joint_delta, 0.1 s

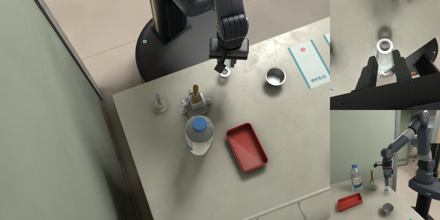R joints 23 27 99 0 53 -164, 421 -153 93, 0 0 -100, -64 -77 0, 28. Torso joints 547. Camera 794 -548 1222, -30 13 -95, 57 82 -7

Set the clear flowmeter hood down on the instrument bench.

R500501499500500500522
